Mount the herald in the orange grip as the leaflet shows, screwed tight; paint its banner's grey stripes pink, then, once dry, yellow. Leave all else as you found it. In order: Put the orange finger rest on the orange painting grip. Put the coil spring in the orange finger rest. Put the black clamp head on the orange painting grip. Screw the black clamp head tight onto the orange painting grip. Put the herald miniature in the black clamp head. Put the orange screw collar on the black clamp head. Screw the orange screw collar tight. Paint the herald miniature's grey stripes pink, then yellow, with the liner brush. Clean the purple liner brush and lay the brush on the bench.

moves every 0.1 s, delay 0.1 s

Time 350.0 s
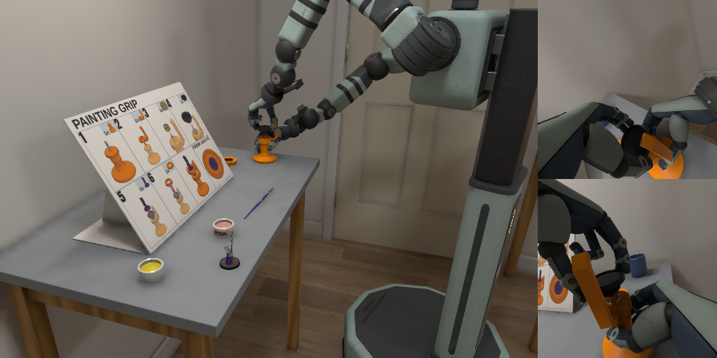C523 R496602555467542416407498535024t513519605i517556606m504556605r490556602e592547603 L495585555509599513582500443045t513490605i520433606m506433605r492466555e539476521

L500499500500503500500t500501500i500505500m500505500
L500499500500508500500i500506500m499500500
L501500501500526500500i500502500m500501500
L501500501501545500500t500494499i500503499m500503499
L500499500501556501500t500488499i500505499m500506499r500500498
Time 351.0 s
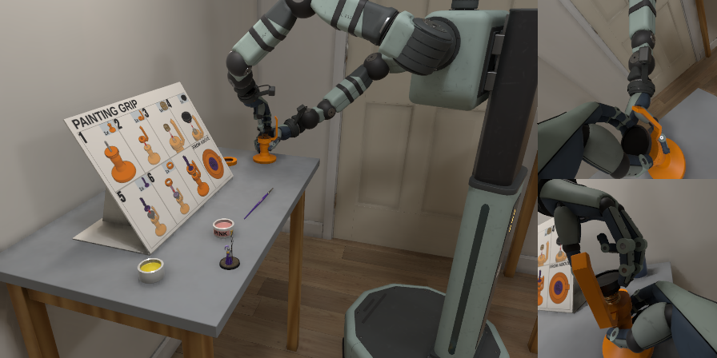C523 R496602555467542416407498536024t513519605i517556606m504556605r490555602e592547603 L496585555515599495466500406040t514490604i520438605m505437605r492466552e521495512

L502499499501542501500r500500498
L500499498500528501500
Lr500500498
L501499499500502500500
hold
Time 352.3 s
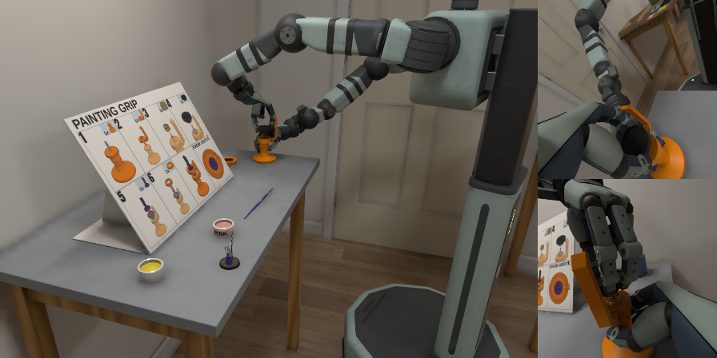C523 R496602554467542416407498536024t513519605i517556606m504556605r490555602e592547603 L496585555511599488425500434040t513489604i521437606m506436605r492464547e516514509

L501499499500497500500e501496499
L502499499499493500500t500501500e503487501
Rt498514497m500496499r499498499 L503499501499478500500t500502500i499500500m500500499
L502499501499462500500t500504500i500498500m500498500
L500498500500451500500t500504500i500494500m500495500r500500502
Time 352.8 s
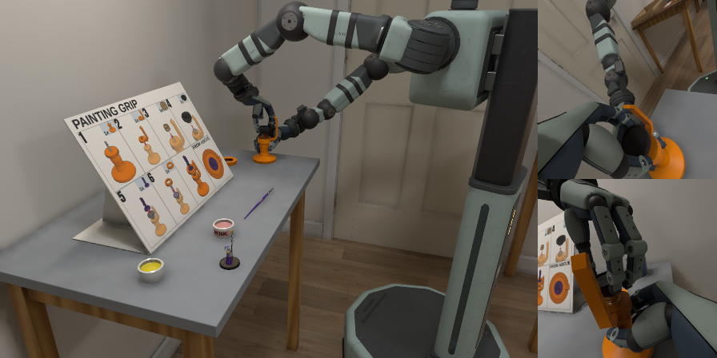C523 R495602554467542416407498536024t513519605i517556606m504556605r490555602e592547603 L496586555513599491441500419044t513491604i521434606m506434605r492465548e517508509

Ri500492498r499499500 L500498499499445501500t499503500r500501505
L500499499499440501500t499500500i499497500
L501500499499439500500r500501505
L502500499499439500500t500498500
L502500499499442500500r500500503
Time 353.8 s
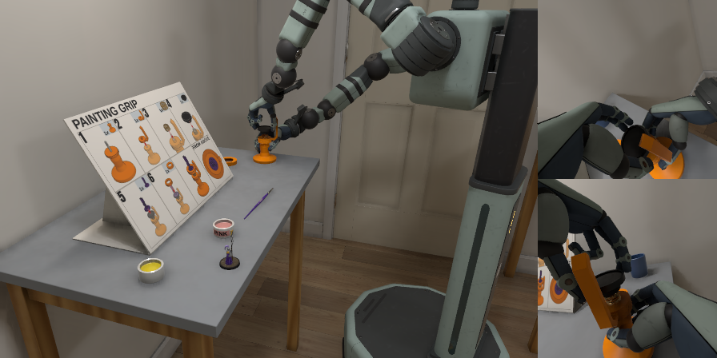C523 R496602554467542415406498535024t513519605i518556606m504556605r490556602e592547603 L496585554509599513582500443050t513492604i520429606m506429605r492466556e539476521

Lt500497501i500501500m500503500
L501500501500501500500t500494501i500503500m500505500
Rt500515496 L501500501500502500500t500495500m500505500
L500500500500502500500t500501500i500504500m500505500
L500499500500503500500i500505500m500505500
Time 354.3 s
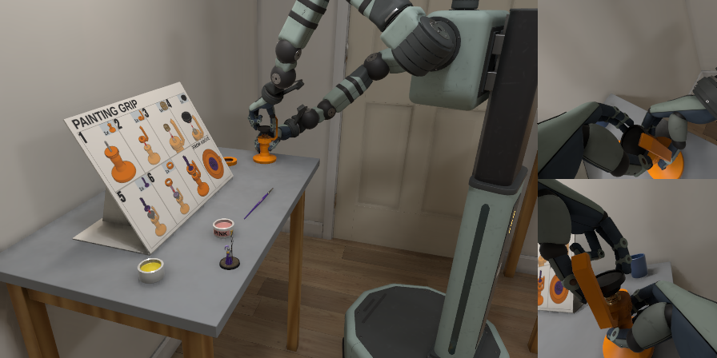C523 R496602555467542416407498535024t513519605i518556606m504556605r490556602e592547603 L496585555509599513581500442044t513490605i520432606m506434605r492466556e538476521

L500499500500507500500i500505500m500505500
L501500501500524500500i500506500m500500499
L501500501501543500500i500504500
L500499500501555500500t500495499i500502499m500503499
L500499500501560500500t500489499i500504499m500506499r500500498
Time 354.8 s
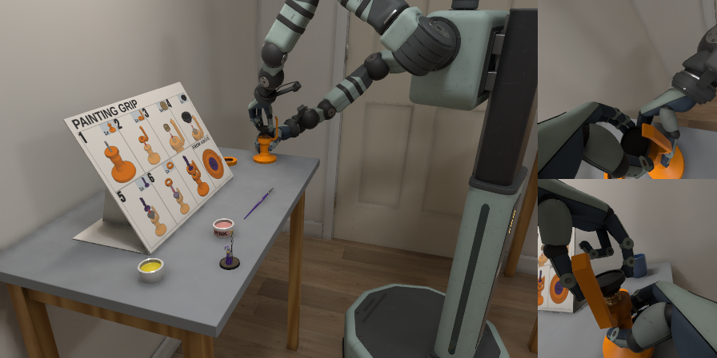C523 R496602555467542416407498535024t513519605i518556606m504556605r490556602e592547603 L496585555514599508549500413043t513492605i520437606m506435605r492466556e532479516

L501499501501562500500t500486499i499506499m500508499
L502499501501562500500i499507499r500500497
L502499500501556500500t499486498i499508498m500508498
L503500500501549500500r500500498
L502500499500541500500r500500498
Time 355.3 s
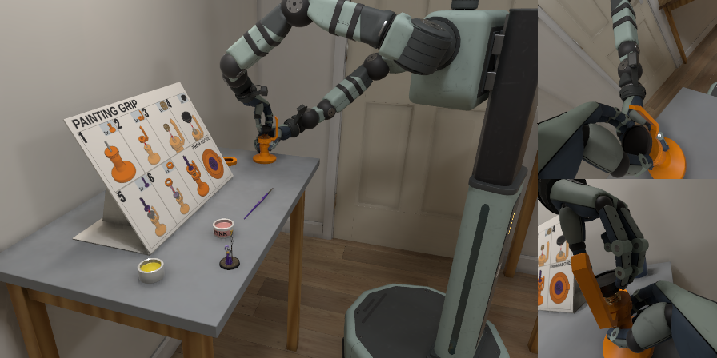C523 R496602554467542416407498536024t513519605i518556606m504556605r490556602e592547603 L496585555514599492449500414040t514490605i520437605m505437605r492466553e519499511

L500499498500526501500
Li499508499r500500498
L502499499500501500500
Lt499488499r500500498
hold
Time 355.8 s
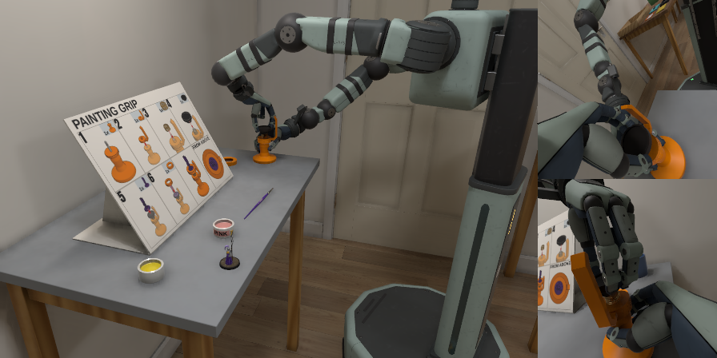C523 R496602554467542416407498536024t513519605i518556606m504556605r490556602e592547603 L496585555510599489424500434040t513489604i520437605m506437605r492466550e516514509

L502499499500500500500
Lr500499498
hold
hold
L501500500499498500500t500489499i499507499m500507499
L501500500499497500500t500496500i500503500m500503500
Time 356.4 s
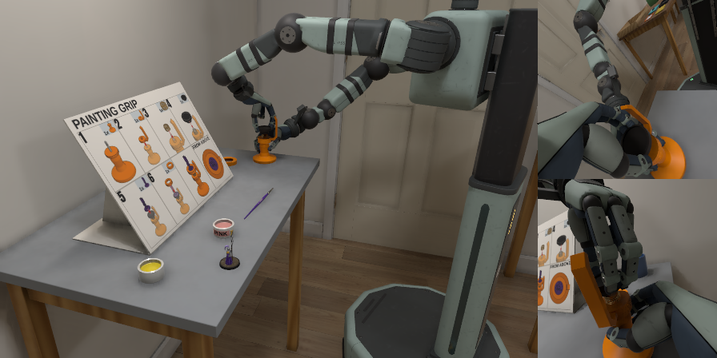C523 R496602554467542416407498536024t513519605i518556606m504556605r490556602e592547603 L496585555510599489424501435040t513489605i520437605m506437605r492465547e516514509

L502499499499496500500t500501500i500499500m500500499r500500501
L503499498499493500500m500500499
L504499499499479500500t500501500m500500499e506468504
L503499499499465500500t500502500i499500500m500501500
Rt499514496i500491497r500500501 L501498499499456501500t500503500i500498500m500498500
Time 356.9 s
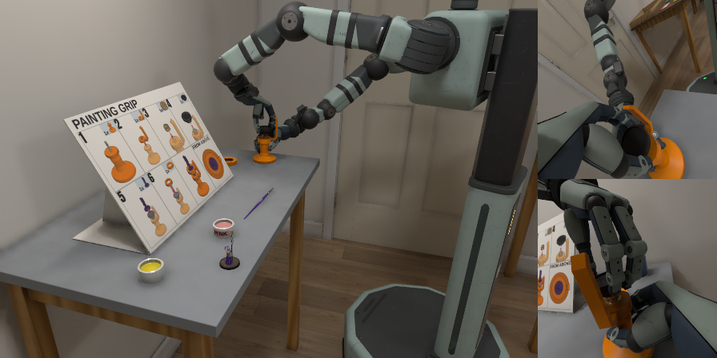C523 R496602554467542416407498535024t513519605i518556606m504556605r490556602e592547603 L497585555513599490439500420044t513491605i520435606m506435605r492465548e517508510

L500499499499449501500t500505500i500496500m500496500
L499499499499442501500t500503500m500496500
L500499499499438500500t501500500i500496500m500496500r500501502
L501499498499439500500t500498500r500501504
L502500498499442501500m500499500r500501505
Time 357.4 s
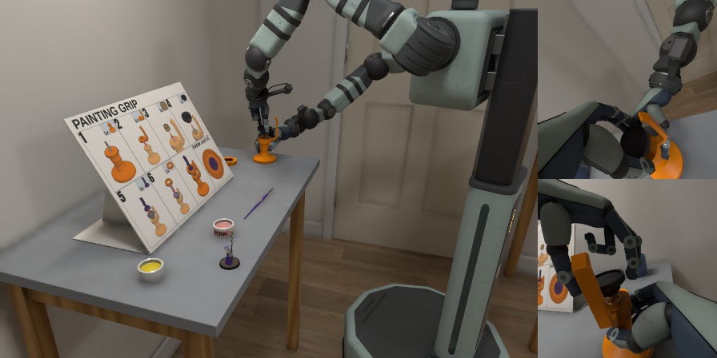C523 R496602554467543416407498536024t513519604i518556606m504556605r490556602e592547603 L496585554516599504533499406051t513494605i520431606m506430605r492466549e527484512

L502500499499446501500r500500505
L501499501500464501500
L501499501500485501500t500499500r500500502
Rt499514497r499499500
L500500500500500500500
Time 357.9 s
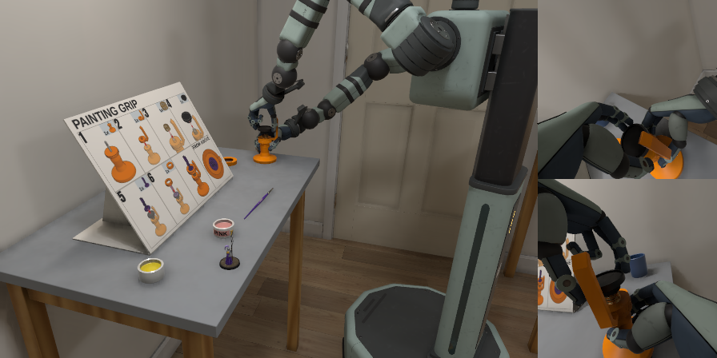C523 R496602554467542416407498535024t513519604i518556606m504556605r490556602e592547603 L496585554509599513583500444051t513493605i520430606m506429605r492466555e538476520

Lm500501500
Lt500496500i500504500m500504500
L501500502500501500500t500495500m500505500
L500500501500502500500i500504500m500505500
L500499501500502500500t499500500i500505500m500505500
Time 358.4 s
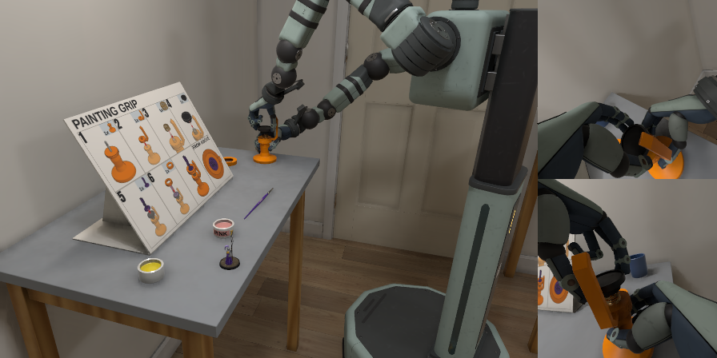C523 R496602554467542416407498535024t513519604i518556605m504556605r490555602e592547603 L496585554509599513582500443044t513490605i520433606m506433605r492466555e538476520

L500499500500503500500i500505500m500505500
L501499500500505500500i500506500m500499500
L501500500500520500500t500497500i500501500m500501500
L501500501500540500500t500491499i500502499m500502499r500500499
L500499501501554500500t501487499i499504499m500506499r500500497
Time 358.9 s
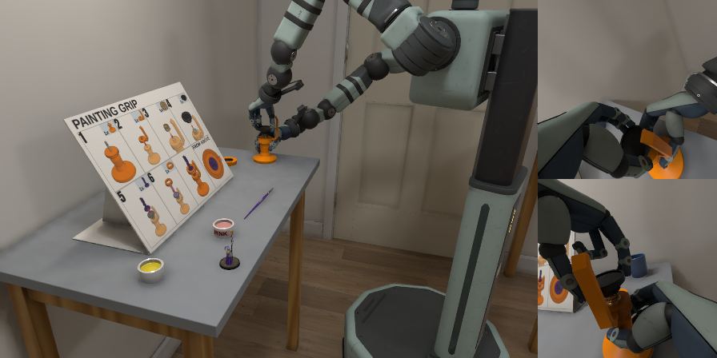C523 R496602555467542416407498535024t513519604i518556605m504556605r490556602e592547603 L496585555512599510569499427043t513491605i520436606m506435605r492466555e536477518

L500499500502560500500t500486498i499506499m500506499
L500499501502561500500t500486498i499507499m500507499
L501499501501562500500t499486498r500500498
L502499501501558500500i500508499r500500498
L502499501501552500500t498487498r500500498
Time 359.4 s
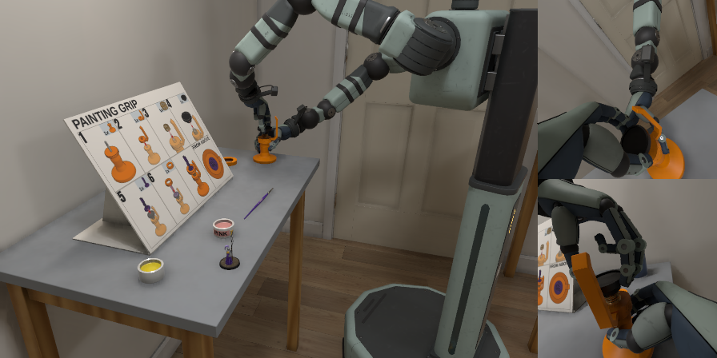C523 R496602555467543416407498536024t513519604i518556605m504556605r490555602e592546603 L496586555515599495469500405040t514489605i520436605m506436605r492466552e522493511

L502499500500545500500
L500499499500529501500i499507499r500499498
L500499499500512501500
Rt500515497
Lm499508498r500499498
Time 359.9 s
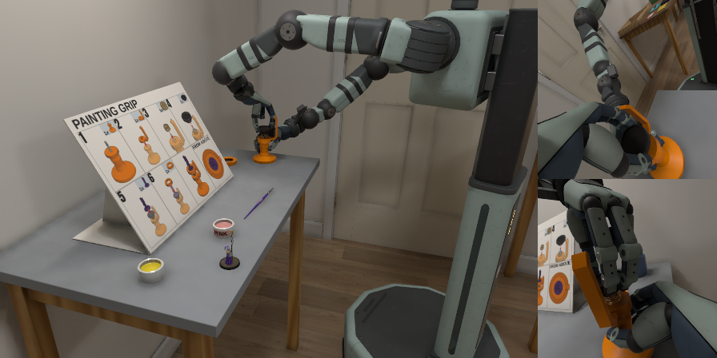C523 R496602554467542416407498536024t513519605i518556605m504556605r490555602e592546603 L496586555510599488425500434040t514488604i520436606m506435606r492465549e516512509

Lt498490499i499506499m500507498r500499499
Lt499496500i500502500m500503500r500500499
L501499500500498500500t500501500i500499500m501500500r500501501
L501499500500496500500m500499500
L501499500500493500500t500501500
L503499501499480500500t500501500i499500500m500500499
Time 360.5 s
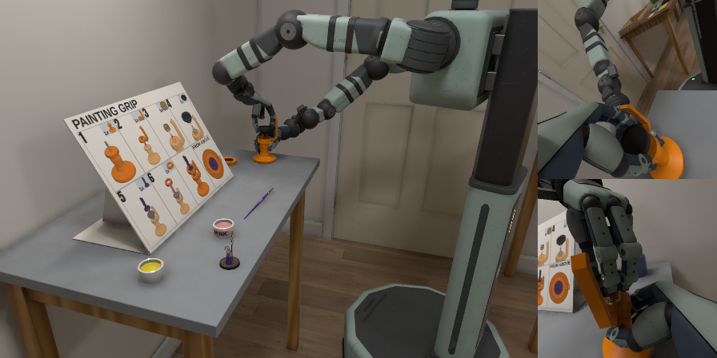C523 R496602554467542416407498536024t513519605i518556605m504556605r490556602e592547603 L496586555510599489426500433043t514489605i520434606m506433606r492466548e516512509

L503499502499464500500t500503500i500498500m500498500
L501498501499452500500t500505500i500494500m500495500r500500502
L500499500500444500500i500495500m499496500r500500504
L500499499500440500500t500502500r500501505
L501499498499439501500t499499500r500500505
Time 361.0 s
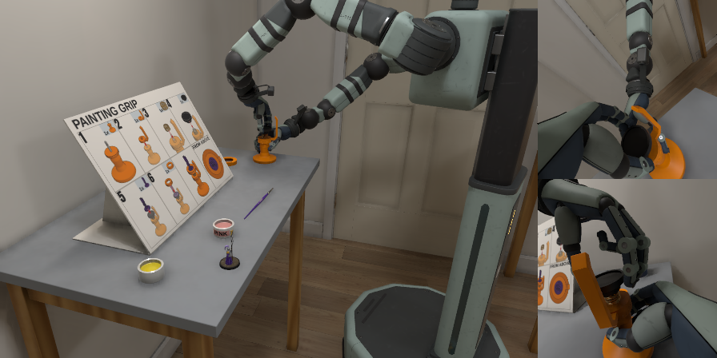C523 R496602554467542416407498535024t513519605i518556605m504556605r490556602e592547603 L496586555516599497483500402052t513493605i520430606m506429606r492466550e523493512

L501500498498440501500r500500503
L502500499499443500500
L502500499500449500500t500499500i500501500r500500501
L502499500500468501500
L502499501500488501500
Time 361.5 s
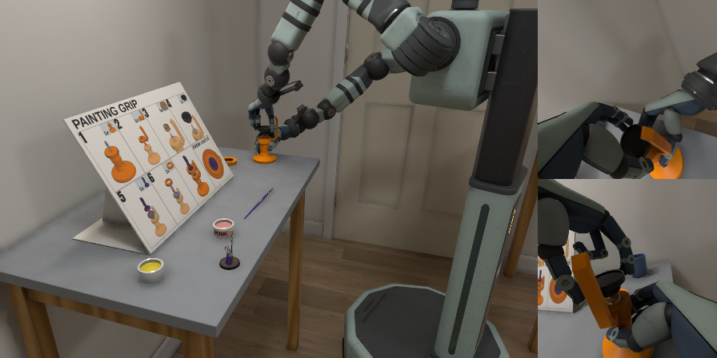C523 R496602554467542416407498535024t513519605i518556605m504556605r490556602e592547603 L496586554511599512576499435051t513493605i520429606m505429605r492466555e537477520

hold
hold
Lt500498500m500502500
L501500501499501500500t500495500i500504500m500505500
L501500500500502500500
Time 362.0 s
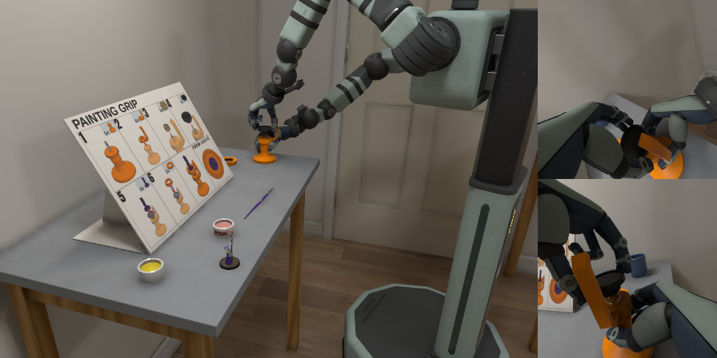C523 R496602555467542416407498535024t513519605i518556605m504556605r490556602e592547603 L496585554509599513583500444050t513492605i520430606m505429605r492466555e539476522

L501500500500503500500t500495500i500504500m500505500
L500500500500503500500t500501500i500505500m500505500
L500499500500506500500i500505500m500503500
L500499501500524500500i500506500m501500500
L501499501500543500500t500497500i500502500m500501500
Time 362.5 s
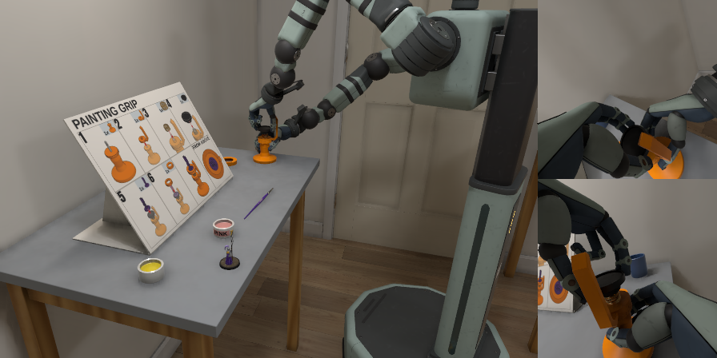C523 R496602555467542416407498535024t513519605i518556605m504556605r490556602e592547603 L496585555509599512579500439043t513491605i520436606m505435606r492466555e538477521

L500499500501556500500t500492500i500503499m500504499r500500499
L500499500502560500500t500486498i499505498m500506498r500500497
L501499501501561500500t500485498i499507498m500507498
L502499501501560500500
L502499501501555500500t499486498i499508499r500500498
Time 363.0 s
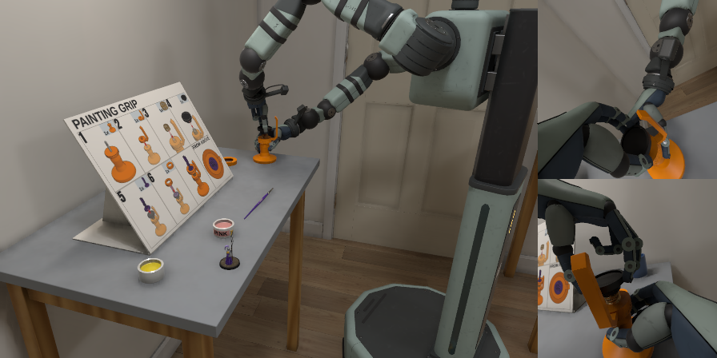C523 R496602554467543416407498536024t513519605i518556605m504556605r490555602e592546603 L496586555515599499498500400040t514489605i520437605m505436605r492466553e524489512

L502499500501548500500r500500498
L502499500500543500500t498486498r500500498
L501499499500529500500
Li500507499r500500498
L501499500500502500500
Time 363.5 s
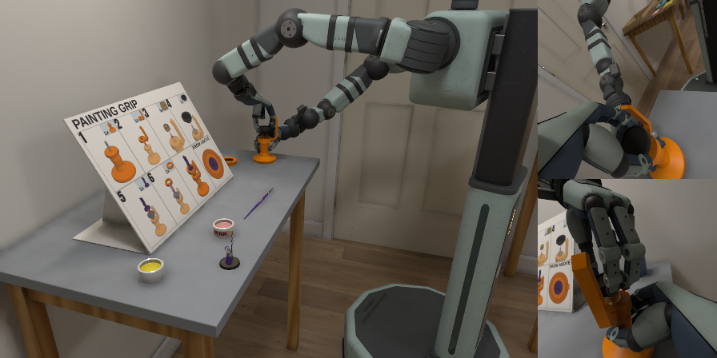C523 R496602555467542416407498536024t513519605i518556605m504556605r490555602e592546603 L496586555511599488426500432040t514489604i520437605m505436605r492466551e516513509

hold
Lt499488498m500508498r500499498
Lt499490499i499507499m500507499
Lt500496500i499503500m500503500r500500499
L502499500499498501500t500501500i500499500m500499500r500501501
L501499500499497501500
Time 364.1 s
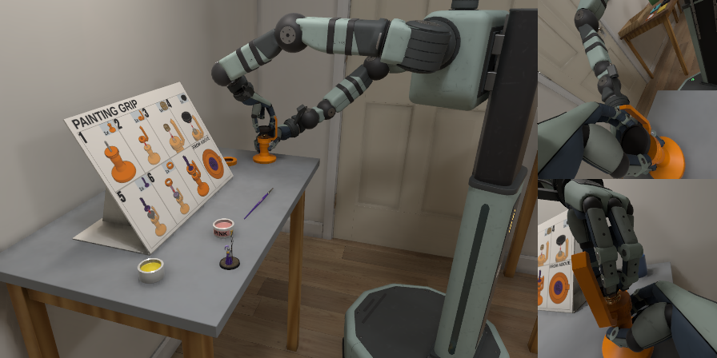C523 R496602555467543416407498536024t514519605i518556605m504556605r490556602e592546603 L496586555511599488425500434040t513489604i521436606m505435606r492465548e516514509

L501499500500494500500t500501500e501491499
L503500500500481499500t500501500i500500499m500500499
L502499501500464500500t500503500i500499500m500498500
L501498501499451500500t500505500i499494500m500495500r500500502
L500498500499444500500r500500504
